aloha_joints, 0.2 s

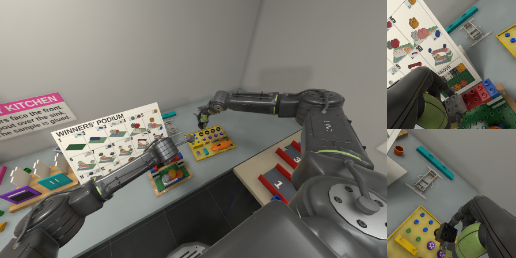R joints 83 63 -100 91 63 -44 40, 559 -363 922, -1 -1 -100, 100 2 -1, 15, tips 15 25 124, 15 64 125, 6 45 63, -10 43 56, -22 42 51. L joints 61 -3 -83 82 23 -89 83, 480 -119 881, -1 0 -100, -100 -3 1, 18, tips 15 -23 124, 15 -68 125, 7 -45 63, -10 -43 56, -22 -42 51. Torso joints 465. Base. Camera 95 -44 1437, 62 -36 -70, -50 -87 0
[1.056, -0.047, -1.448, 1.436, 0.403, -1.552, 1.452, 0.19, 0.015, -0.023, 0.124, 0.015, -0.068, 0.125, 0.007, -0.045, 0.063, -0.010, -0.043, 0.056, -0.022, -0.042, 0.051, 1.454, 1.108, -1.742, 1.596, 1.093, -0.763, 0.700, 0.15, 0.015, 0.025, 0.124, 0.015, 0.064, 0.125, 0.006, 0.045, 0.063, -0.010, 0.043, 0.056, -0.022, 0.042, 0.051, 0.465, 0.000, 0.000, 0.000]

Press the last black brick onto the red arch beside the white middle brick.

[1.054, -0.045, -1.449, 1.439, 0.401, -1.552, 1.453, 0.30, 0.015, -0.014, 0.124, 0.015, -0.078, 0.125, 0.007, -0.044, 0.068, -0.010, -0.041, 0.060, -0.021, -0.040, 0.053, 1.455, 1.112, -1.741, 1.604, 1.089, -0.765, 0.704, 0.00, 0.020, 0.064, 0.108, 0.022, 0.029, 0.107, 0.006, 0.044, 0.063, -0.010, 0.044, 0.055, -0.021, 0.041, 0.051, 0.465, 0.000, 0.000, 0.000]
